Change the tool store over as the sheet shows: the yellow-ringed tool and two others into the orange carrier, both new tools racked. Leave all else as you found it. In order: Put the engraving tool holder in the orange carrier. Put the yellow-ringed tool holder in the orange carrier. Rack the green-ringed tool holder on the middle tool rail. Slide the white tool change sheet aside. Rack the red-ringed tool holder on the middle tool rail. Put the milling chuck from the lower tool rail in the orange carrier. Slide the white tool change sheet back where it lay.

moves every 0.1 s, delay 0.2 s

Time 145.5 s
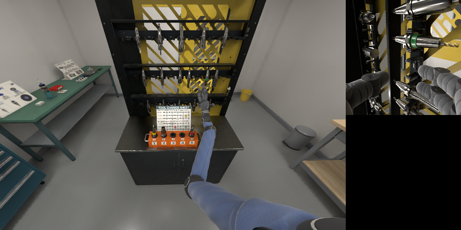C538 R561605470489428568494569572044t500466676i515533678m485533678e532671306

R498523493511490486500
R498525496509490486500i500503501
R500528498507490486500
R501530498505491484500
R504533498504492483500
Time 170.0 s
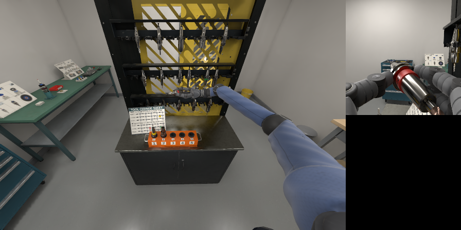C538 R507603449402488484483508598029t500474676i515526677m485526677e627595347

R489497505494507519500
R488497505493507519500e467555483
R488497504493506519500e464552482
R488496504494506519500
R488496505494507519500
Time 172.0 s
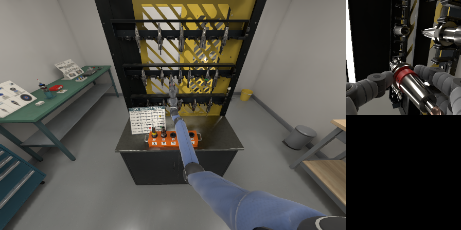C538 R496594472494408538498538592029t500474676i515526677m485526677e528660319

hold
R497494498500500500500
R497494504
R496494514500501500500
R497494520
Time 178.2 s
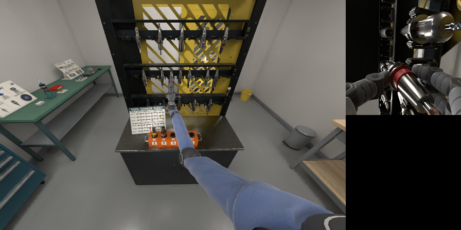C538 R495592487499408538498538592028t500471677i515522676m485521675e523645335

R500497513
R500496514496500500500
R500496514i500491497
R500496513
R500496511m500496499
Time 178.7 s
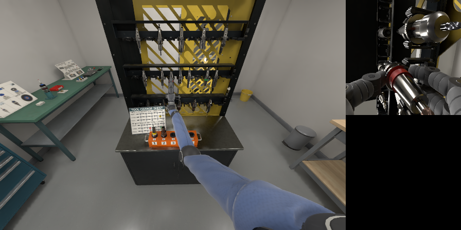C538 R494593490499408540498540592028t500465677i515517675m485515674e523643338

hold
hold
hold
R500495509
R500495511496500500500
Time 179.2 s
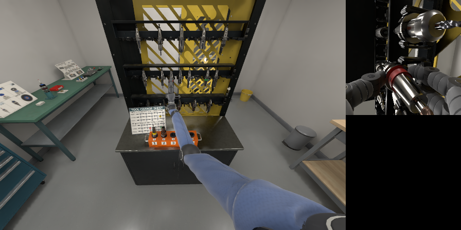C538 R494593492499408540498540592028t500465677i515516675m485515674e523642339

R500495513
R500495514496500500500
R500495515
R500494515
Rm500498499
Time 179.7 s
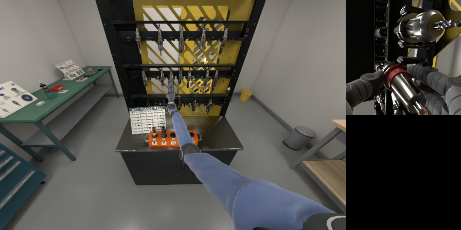C538 R494593493500409541498541591029t500463677i515514674m485513674e523641341

Ri500496499
hold
R500494513
hold
R500493511
R500492510
R500491509
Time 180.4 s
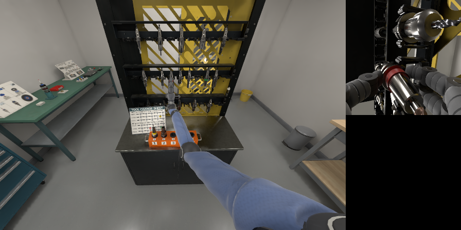C538 R494593494500408540498540592029t500460677i515512674m485512673e523639342

R500490508
R500489509
R500488509
R500488509
R500487509
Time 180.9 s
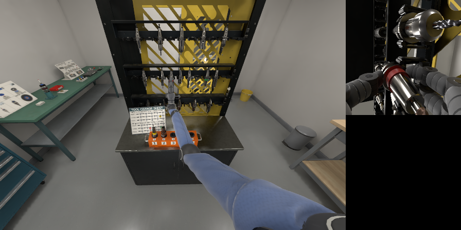C538 R494592492500409541498541591029t500461677i515513674m485512673e523641340

hold
hold
R500489503499500499500
R500491497500500499500
R500492493500500500500
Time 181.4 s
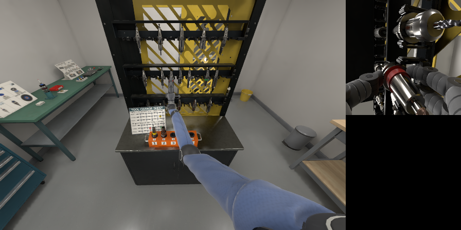C538 R494592492500409541498541591029t500462677i515514674m485513673e523642339

R500493489501500500500
R500493486t500529490i500488496m500491497
R500494486501500501500
R500495491501500501500i500485495m500488496
Rt500525491i500486496m500486496
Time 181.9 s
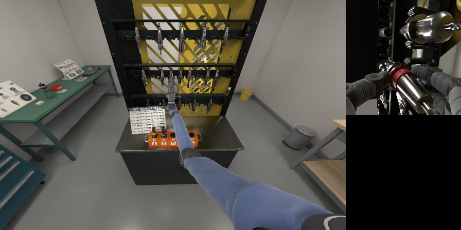C538 R495592486499408539499539592028t500470677i515522676m485520675e523646333

hold
hold
R498495499
R498495501
R499495503i500484495m500485495
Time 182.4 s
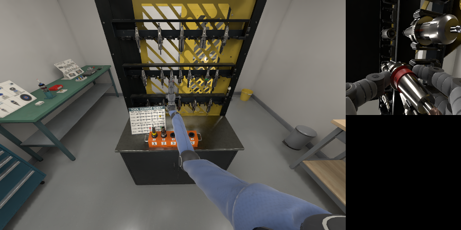C538 R495592484499408539499539592028t500472677i515523676m485522676e522648331

R499495504i500482495
R499496505
R499497506499500500500
R500496507498500500500
R500496509498500500500
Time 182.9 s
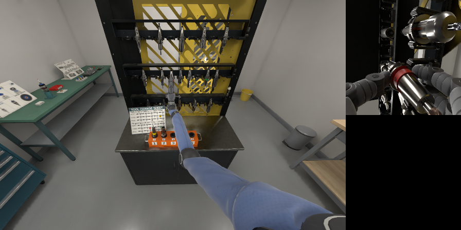C538 R495591487499408538498538592028t500471677i515522676m485521675e523645334

R500496511498500500500t500528489i500488496m500491497
R500496512497500500500
R500496513496500500500
R500495515
R500495516496500500500
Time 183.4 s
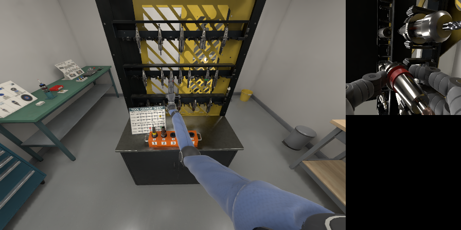C538 R495592490499408540498540592028t500466677i515517675m485516674e523643337

R500496515
R500496512
hold
hold
hold
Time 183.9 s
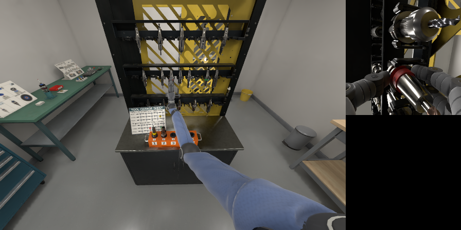C538 R494592494499409542498542591028t500469677i515520675m485519675e523640339

R500496502499500500500
R500496504
R500496505
R500496506
hold
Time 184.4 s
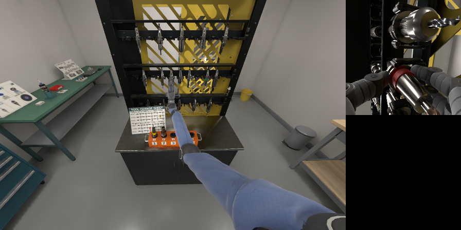C538 R494592494499410543498543590028t500470676i515520675m485519675e523640339

hold
R500499504t500522493i500491498m500494498
R500500502t500508498i500497499m500498499
R500501502t500499500i500501500m500501500
R500502502t500498500i500502500m500502500
R500502502t500499499i500504500m500504500
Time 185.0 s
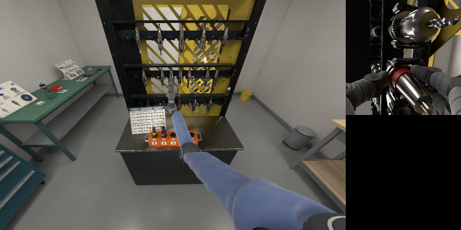C538 R494592494499410543499543590028t500469677i515520675m485519675e523640340

R500501502499500500500t500499499i500506500m500505500
R500500502t500500499i500511502m500513502
R499500501i500513503m500511503
R499500500i500510503
Ri500504502m500504502
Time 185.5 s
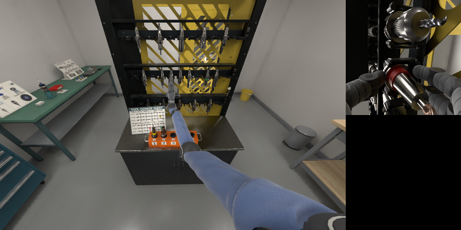C538 R495593495499410543499543590042t500461677i515526675m485524675e523639340

Rt500504500
Rt500505499i500499500
Rm500501500
Rt500506499
Rt500503499i500502500m500503500
R501500494
R503501490
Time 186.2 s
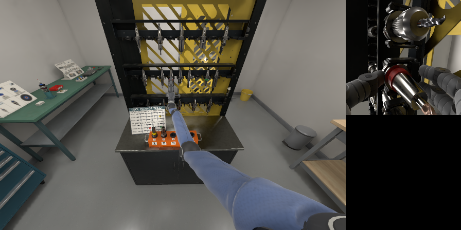C538 R494593496499410544498544590051t500461677i515534678m485534678e523638341

R507508491497501498500
R511513495494502497500t500500501i500501500m500501500
R514516498492502496500t500499501
R514516498491502496500
R512515496488502496500
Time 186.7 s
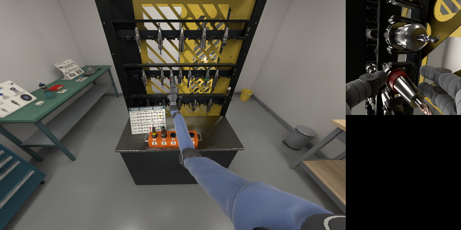C538 R498598493498413549501549587051t500463676i515536678m485536678e523645334

R509512492485502496500e494528466
R507509485484499497500
R506507478486496498500
R503506472492494499500
R500504468497494501500
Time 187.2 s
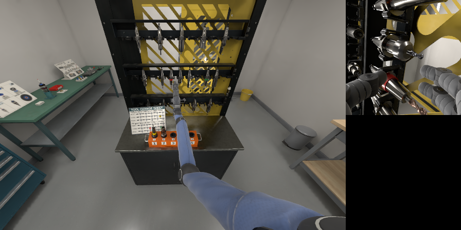C538 R504605490492428569506568573052t500462677i515536678m485537678e522660318

R500502466500495501500
R500500467502496498500
R501500476505501492500
R502499487506506487500t500496500i500504500m500504500
R502499494506508484500t500488500i500513500m500512500
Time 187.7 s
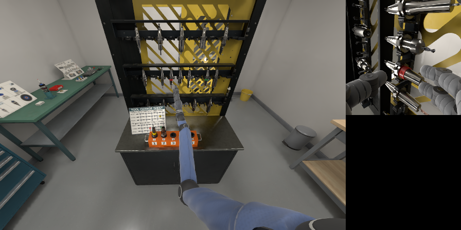C538 R505608474485431571501572570052t500462677i515536678m485537678e521671301

R501500495506508483500t500484500i500517500m500516500e537505506
R501500494507508483500i500513500
R501499493507508483500
R501498493506508483500
R501498494506508484500
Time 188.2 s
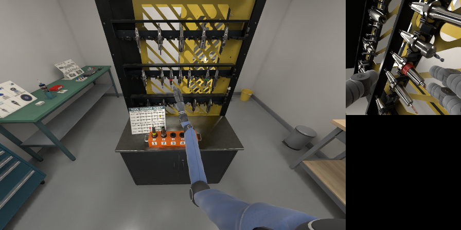C538 R506608471475429566532559575083t500447677i515552678m485551678e536675300

R502498494507508484500m500501500
R502499494507508484500
R502499494507508484500
R501499495507508484500
R501499495507508483500
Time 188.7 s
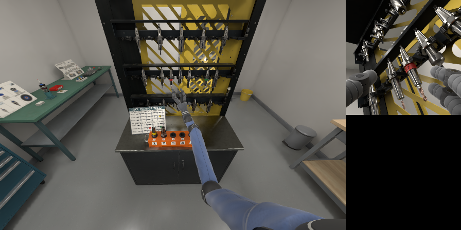C538 R507608469464431563558537573085t500446677i515553678m485553678e552676301

R501499494507507484500
R502499494508507484500
R501499494508507484500
R502499495508508484500
R502499495508508484500
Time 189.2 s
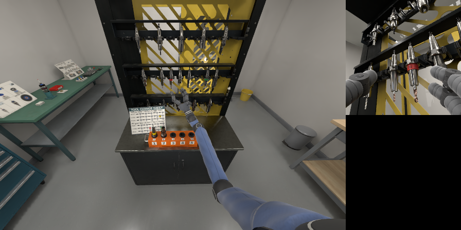C538 R508609466453435560575507566085t500446677i515553678m485553678e568675302

R501499495509507484500e535489507
R501499495509507484500
R502499495509507484500
R501500494508507484500
R501500495508507484500
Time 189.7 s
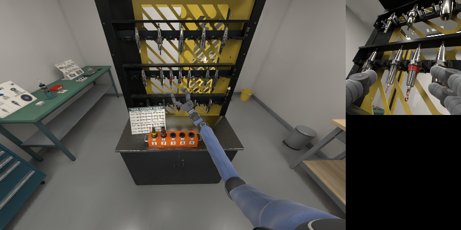C538 R509610464443441558581474553085t500446677i515553678m485553678e584671304

R502499495509506484500
R502499495510506484500
R502500496509506486500
R500500497505504491500
hold
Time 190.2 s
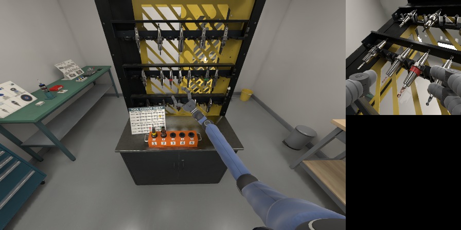C538 R510611462435449556575444536085t500446677i515553678m485553678e599665306

hold
hold
hold
hold
R500498497504502494500
R501499496509505487500
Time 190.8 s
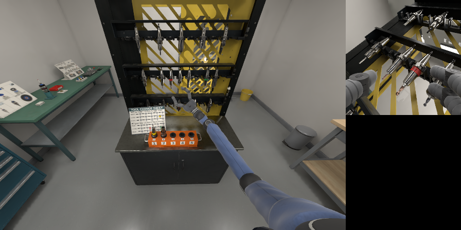C538 R510611462433451557572439533085t500446677i515553678m485553678e603663306

R503499496510507484500
R502501496510507484500
R502501496510506485500
R501501496510505485500
R502500496510505484500
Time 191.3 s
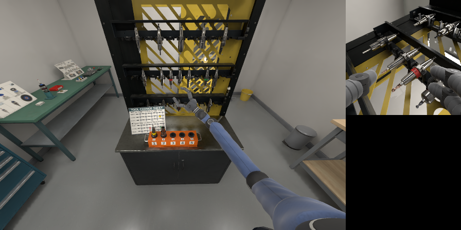C538 R511612461429458557560422518085t500446677i515553678m485553678e612658307

R502500496511505484500
R502500496511505485500
R502500496511505485500
R502501496511505485500e521481504
R502501497510505485500
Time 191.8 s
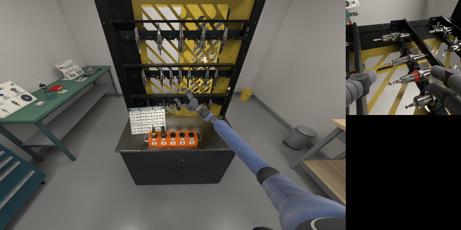C538 R512613460424467556537407496085t500446677i515553678m485553678e623650309

R502501497511505484500
R502501496511504484500
R503501496511504485500
R503502497511504485500
R502502497511503485500
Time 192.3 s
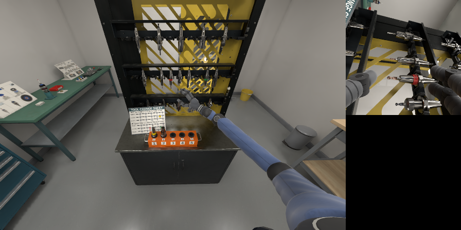C538 R513615458422477558508404474085t500446677i515553678m485553678e633641310

R503502498512503485500
R503502498512503485500
R503503497512503485500
R503503497512503485500
R504503498512503485500
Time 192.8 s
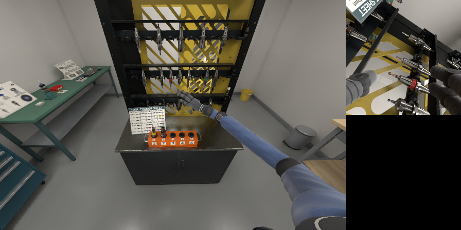C538 R516617458421486559481413454085t500446677i515553678m485553678e641633311

R504503498511503485500
R504504498511503485500
R504505498512502485500
R504504499512501485500
R505505499512501485500
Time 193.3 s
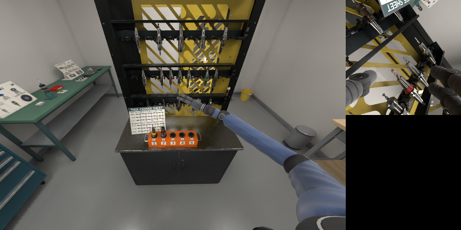C538 R518621457421495562456434439085t500446677i515553678m485553678e646626312

R506506499512501485500
R505507499512501485500
R506506500512501485500
R506508500512500485500e508486502
R507508500512500485500
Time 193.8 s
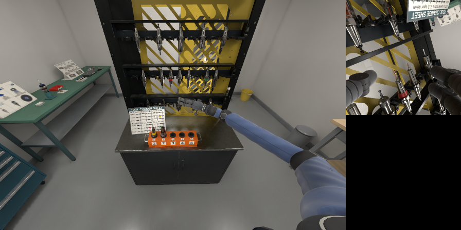C538 R521624458422502563441464428085t500446677i515553678m485553678e651619312

R507509501512499485500
R507510501512499485500
R507509503512499485500
R507511503512498485500
R508513504512497485500
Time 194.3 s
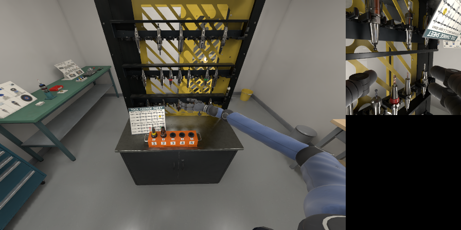C538 R526630459424509564436498423085t500446677i515553678m485553678e654613313

R508514505512497485500
R508514506512497485500
R507515507512497485500
R506516510512496485500
R504517512512496486500
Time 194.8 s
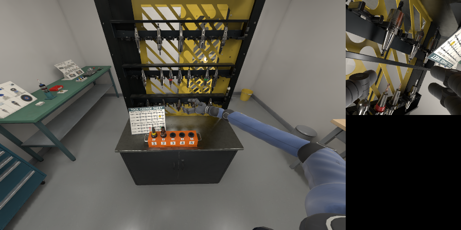C538 R530638462424516563444533424085t500446677i515553678m485553678e655609315

R502518515512496486500
R500520517512496485500
R497519521512497486500
R494521524512497486500
R489520526512498487500
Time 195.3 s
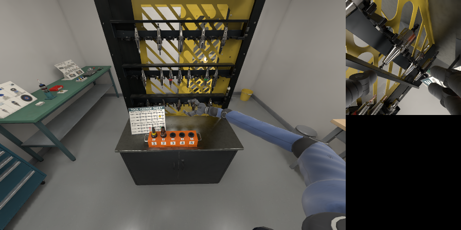C538 R532649469424522561463562431085t500446677i515553678m485553678e651607321

R488517525510499489500
R491509515506500494500
R496501504
hold
hold
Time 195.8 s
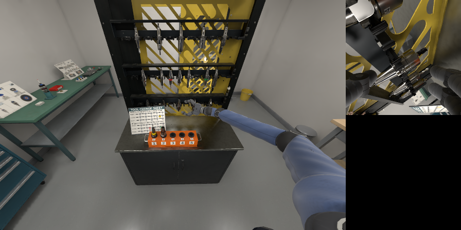C538 R528659481426525562479580443085t500446677i515553678m485553678e640608331

R499499499
hold
R496500502
R493503505500500499500
R489505508
